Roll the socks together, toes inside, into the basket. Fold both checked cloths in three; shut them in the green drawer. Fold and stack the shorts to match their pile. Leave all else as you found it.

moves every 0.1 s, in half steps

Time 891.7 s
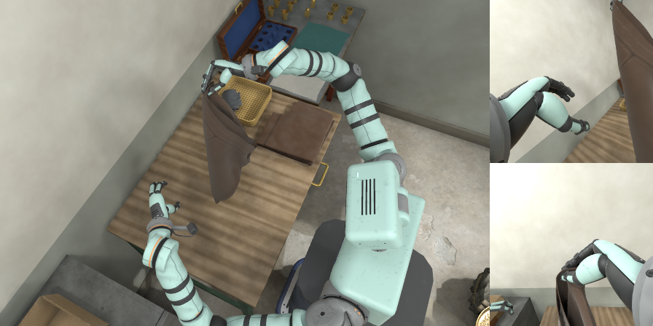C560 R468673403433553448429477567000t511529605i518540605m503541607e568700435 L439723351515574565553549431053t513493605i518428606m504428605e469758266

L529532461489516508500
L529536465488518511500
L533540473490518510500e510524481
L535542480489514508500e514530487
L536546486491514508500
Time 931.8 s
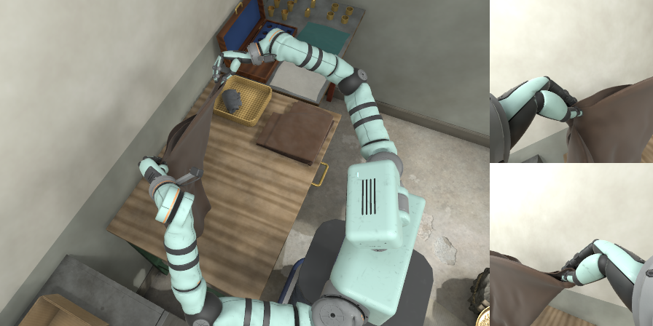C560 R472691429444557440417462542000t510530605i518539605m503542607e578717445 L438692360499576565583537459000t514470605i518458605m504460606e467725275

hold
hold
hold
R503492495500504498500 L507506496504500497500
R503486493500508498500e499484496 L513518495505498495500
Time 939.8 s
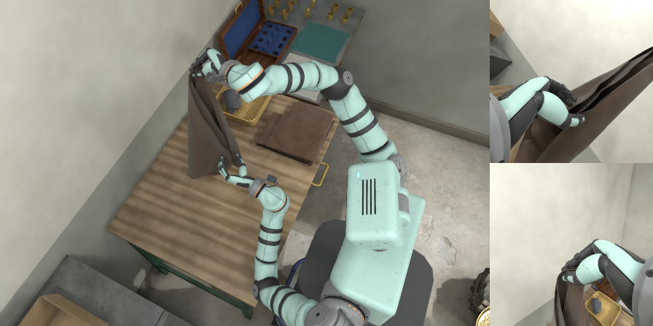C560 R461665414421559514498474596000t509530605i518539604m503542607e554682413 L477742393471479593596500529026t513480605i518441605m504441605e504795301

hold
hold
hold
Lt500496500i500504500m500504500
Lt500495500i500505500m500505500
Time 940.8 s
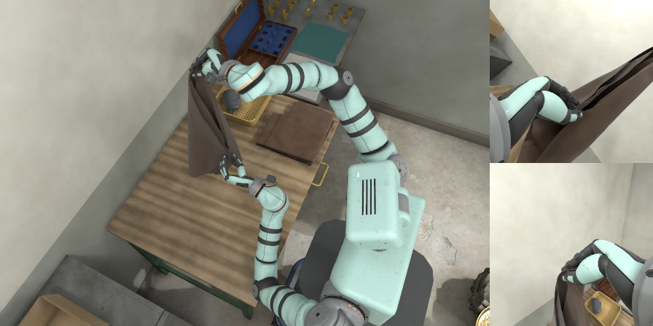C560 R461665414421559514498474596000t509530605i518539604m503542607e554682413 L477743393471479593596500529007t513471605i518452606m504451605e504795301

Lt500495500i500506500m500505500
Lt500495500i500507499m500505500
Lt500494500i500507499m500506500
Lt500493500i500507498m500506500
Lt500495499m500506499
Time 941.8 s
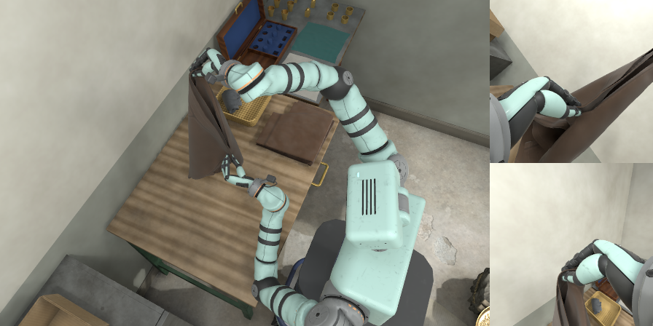C560 R461665414421559514498474596000t509530605i518539604m503542607e554682413 L477743393471479593596500529000t512467606i519458606m504458606e504795301

L501496496
hold
L501496496
hold
L501498496
hold
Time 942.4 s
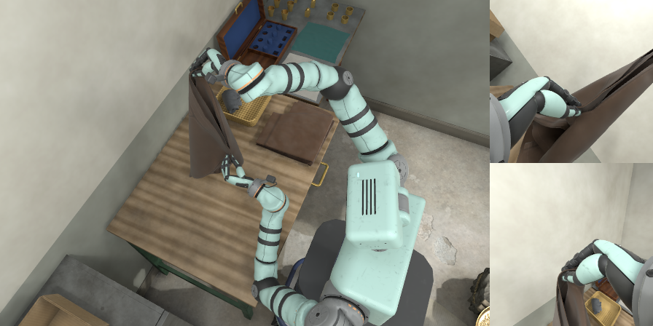C560 R461665414421559514498474596000t509530605i518539604m503542607e554682413 L476743393471479593596500529000t511467606i519458605m504458606e504795300

hold
hold
hold
hold
hold
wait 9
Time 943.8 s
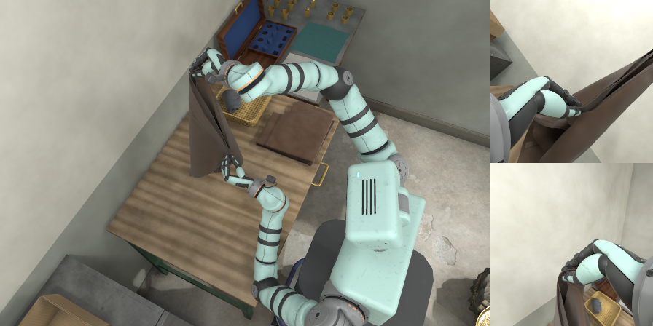C560 R461665414421559514498474596000t509530605i518539604m503542607e554682413 L476743393471479593596500529000t511467606i519458605m504458606e504795300

hold
hold
hold
hold
hold
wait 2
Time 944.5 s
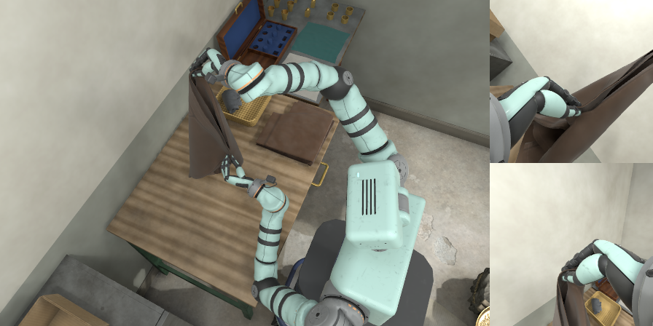C560 R461665414421559514498474596000t509530605i518539604m503542607e554682413 L476743393471479593596500529000t511467606i519458605m504458606e504795300

hold
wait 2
R504498497500496500500 L500494490496500501500
R506500501500492500500 L496490482492504502500
R511502504500488500500 L493488477488508502500t506463479e473492477
R511504504502486500500 L490484471484508503500e466488473
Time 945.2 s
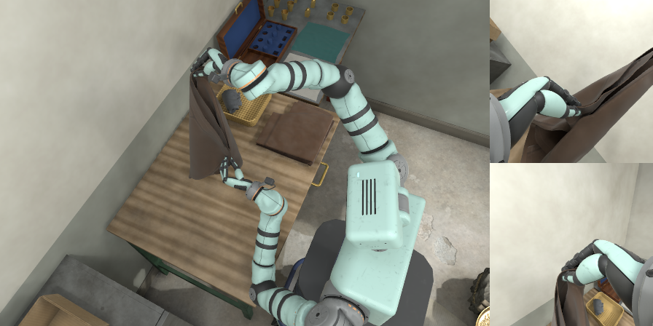C560 R461666414420559510492474596000t509530605i518539604m503542607e556684416 L475742390474484595596502527000t511467606i519458605m504458606e501794297

R513506503502484500500 L489482468482508504500
R513508505500482500500 L489482466480510504500
R511506506500482500500 L491482465481510506500
R511504506500484500500e521512522 L491482469483510506500
R511502502500486500500e518508517 L493486475486508503500
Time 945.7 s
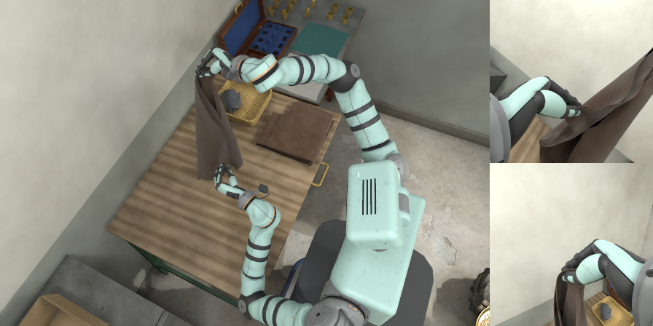C560 R464669416419559498477473593000t509530605i518539604m503542607e562687424 L472738382483501599598510517000t511467606i519458605m504458606e493791290

R508500500502490500500 L494490481490506502500
L498492488
R504496497500498500500
hold
hold
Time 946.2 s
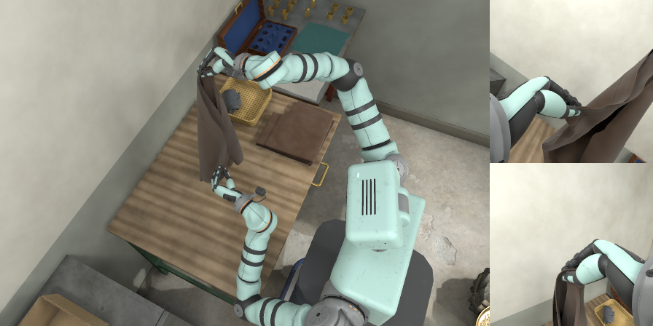C560 R465670417420559494473472592000t509530605i518539604m503542607e564688426 L471737379486505599598512514000t511467605i519458605m504458606e491790288

hold
hold
hold
hold
hold
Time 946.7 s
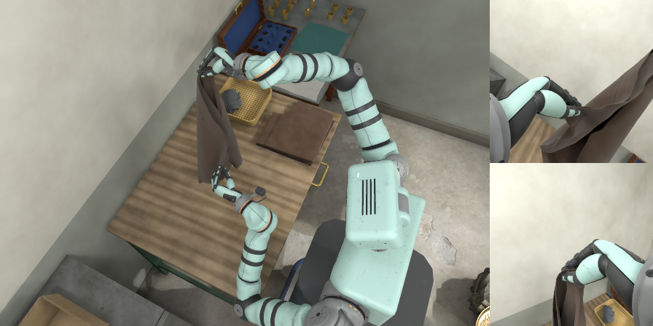C560 R465670417420559494473472592000t509530605i518539604m503542607e564688426 L471737379486505599598512514000t511467605i519458605m504458606e491790288

hold
hold
hold
hold
hold
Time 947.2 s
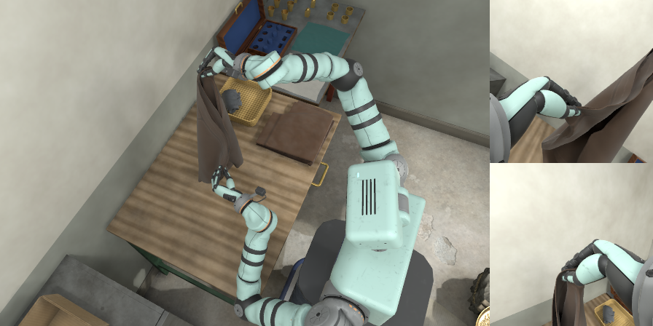C560 R465670417420559494473472592000t509530605i518539604m503542607e564688426 L471737379486505599598512514000t511467605i519458605m504458606e491790288

hold
hold
hold
hold
hold
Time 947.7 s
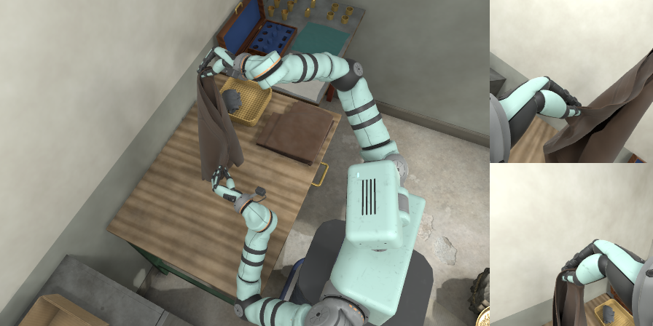C560 R465670417420559494473472592000t509530605i518539604m503542607e564688426 L471737379486505599598512514000t511467605i519458605m504458606e491790288

hold
hold
hold
hold
hold
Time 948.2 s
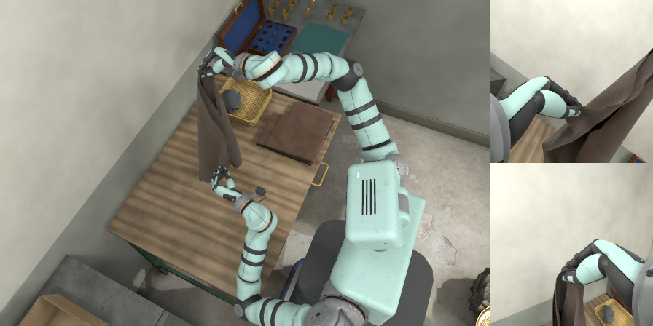C560 R465670417420559494473472592000t509530605i518539604m503542607e564688426 L471737379486505599598512514000t511467605i519458605m504458606e491790288

hold
hold
hold
hold
hold
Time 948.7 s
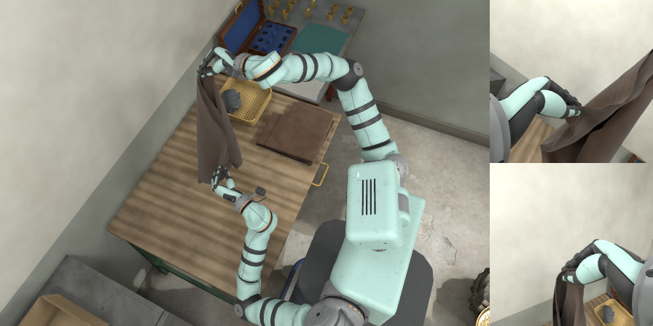C560 R465670417420559494473472592000t509530605i518539604m503542607e564688426 L471737379486505599598512514000t511467605i519458605m504458606e491790288

hold
hold
hold
R504498499500496500500 L496492493496502501500e485488489
R507502503500494500500 L491488486491504504500
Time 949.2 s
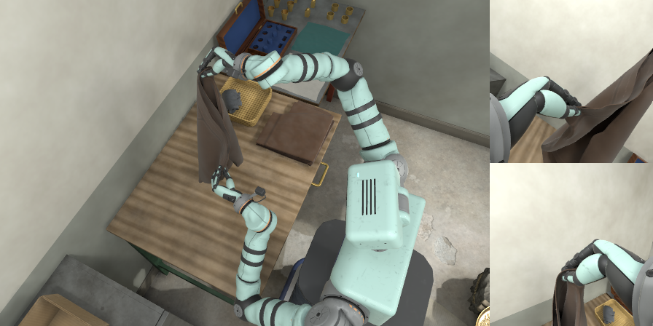C560 R465670417420559493472472592000t509530605i518539604m503542607e565688426 L471737379486506599598512513000t511467605i519458605m504458606e490789287

R509504504500490500500 L485482479487508505500
R509504506500486500500 L481476475485510505500
R510506508500484500500 L478472474481510506500
R510508510500484500500 L474470475479512506500
R510510510500484500500 L474466475479512506500
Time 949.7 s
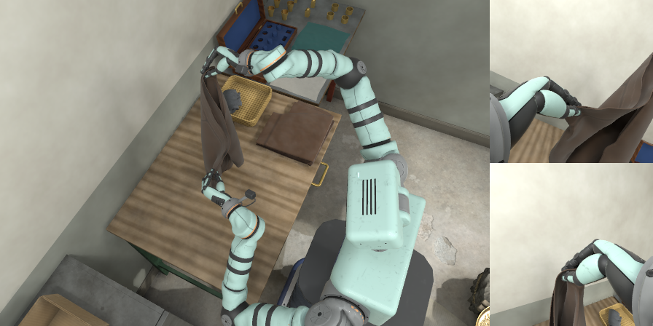C560 R466673419421559483460472588000t509530605i518539604m503542607e569692431 L465732373495522597598518501000t511467605i519458605m504458606e480780280

R510508508500482500500 L474466475479512508500e457442462
R510508508500482500500 L477464476481512508500e461438461
R510510508500484500500 L475462477481512506500e469440468
R510510510498484500500 L475462479479512506500
R510512510500482500500 L475464481479512506500
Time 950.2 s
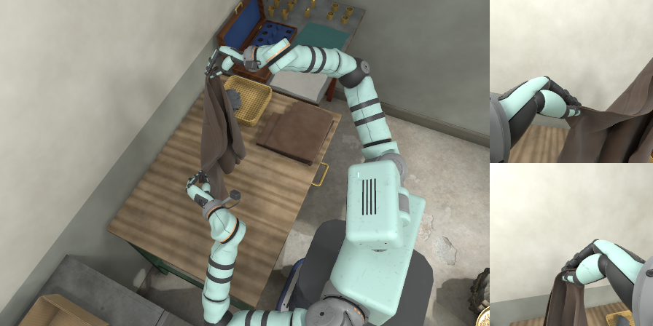C560 R469676422425559471447472580000t509530605i518539604m503542607e574698436 L458723367503540591596524486000t511466605i519459605m504458606e471763271

R508512511500482500500 L476462483479512506500
R508512509500484500500 L476460485479512508500
R508512509500482500500 L476458485479510508500
R508512509500480500500 L477458487479508508500
R506512511498480500500 L477456488481506508500
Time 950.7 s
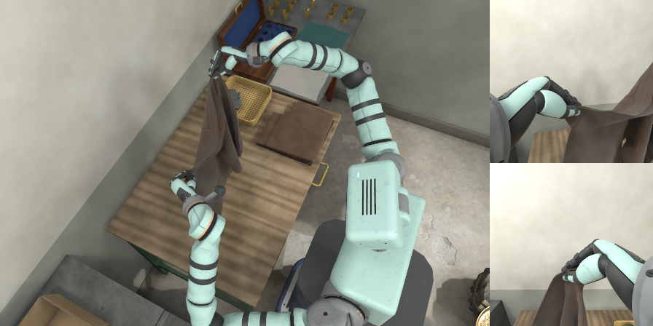C560 R470681425431559458434472570000t509531605i518539604m503542607e577703440 L451714363509558581592526471000t511466605i519459605m504458606e466747268

R506514511498480500500 L477454488481504508500
R506516509500480498500 L478454490479502508500
R506516509500480498500 L476452493479502508500
R506518507500480500500 L476450493479502508500
R506518507500480500500 L476448493479502508500
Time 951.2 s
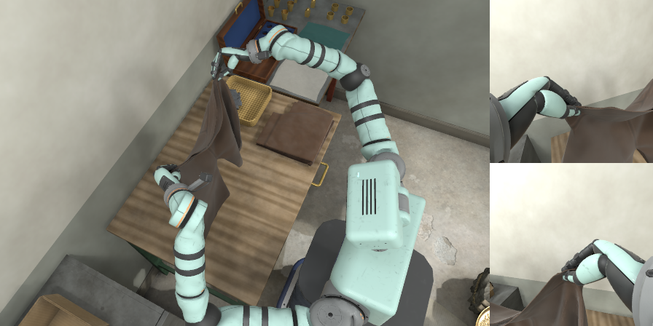C560 R471687428441559446422473556000t509531605i518539604m503542607e577709442 L444702361507574567589526463000t511466605i519459605m504458606e466730271

R506516507500480498500 L478452494481502508500
R505516505500482498500 L481454496484502510500
R505512503500486500500 L485462497487502507500
R504506501500490500500 L491472498491500504500
R504502499 L495484497495500503500
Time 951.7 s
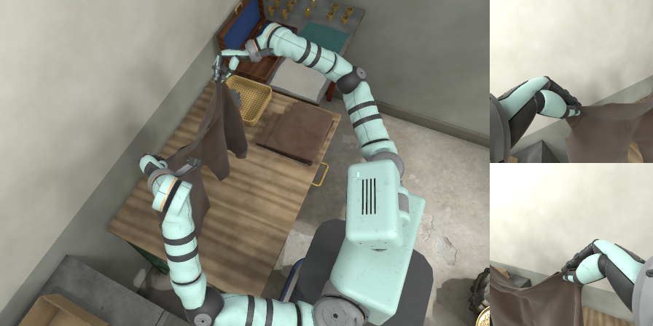C560 R472691429450559437414474544000t509531605i518539604m503542607e576713444 L438692361504583555587525457000t511466605i519459605m504457606e468717277

L499492496
hold
R501496496500500500500 L503496495
hold
hold
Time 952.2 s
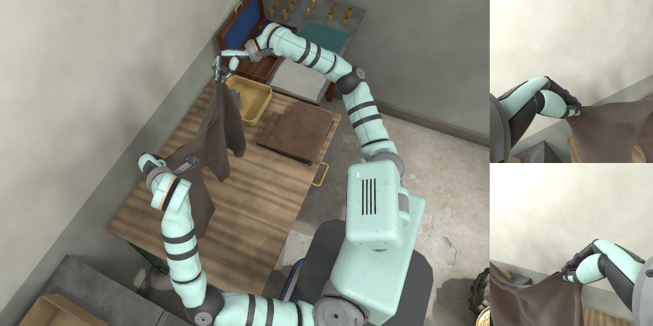C560 R472691429450559437414474543000t509531605i518539604m503542607e576714444 L438692360503584554587525457000t511466605i519459605m504457606e468716278

hold
hold
hold
hold
hold
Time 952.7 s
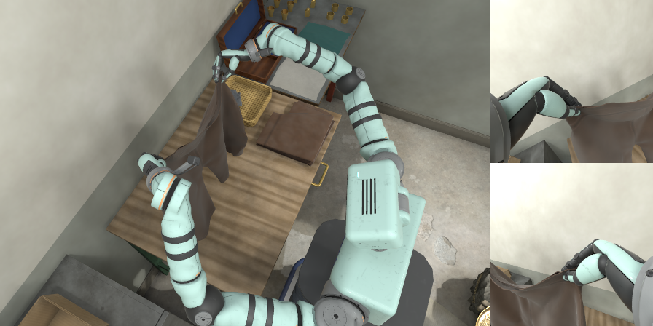C560 R472691429450559437414474543000t509531605i518539604m503542607e576714444 L438692361503584555587525457000t511466605i519459605m504457606e468716278

hold
hold
hold
hold
hold
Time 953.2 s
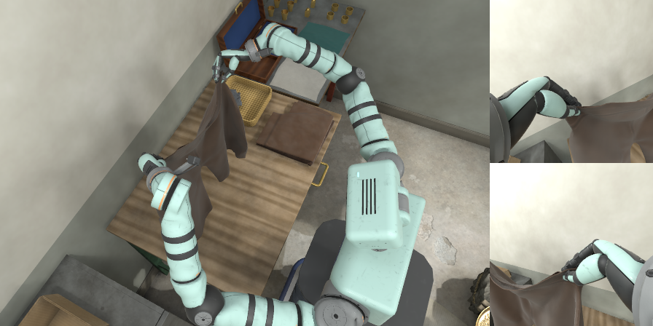C560 R472691429450559437414474543000t509531605i518539604m503542607e576714444 L438692361503584555587525457000t511466605i519459605m504457606e468716278

hold
hold
hold
hold
hold
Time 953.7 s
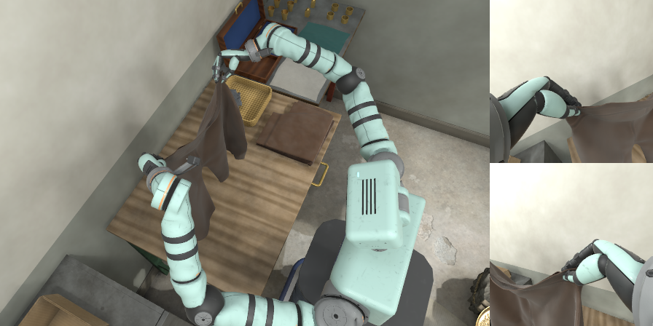C560 R472691429450559437414474543000t509531605i518539604m503542607e576714444 L438692361503584555587525457000t511466605i519459605m504457606e468716278

hold
hold
hold
hold
hold
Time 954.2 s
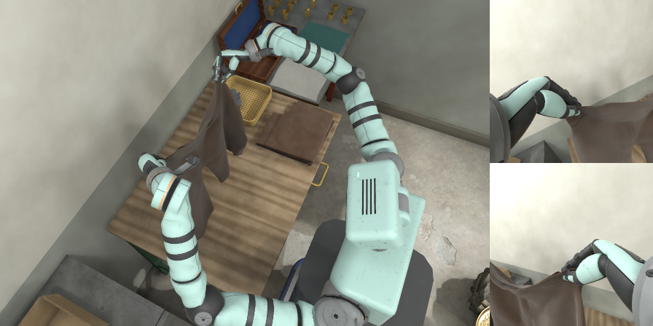C560 R472691429450559437414474543000t509531605i518539604m503542607e576714444 L438692361503584555587525457000t511466605i519459605m504457606e468716278

hold
hold
hold
hold
hold
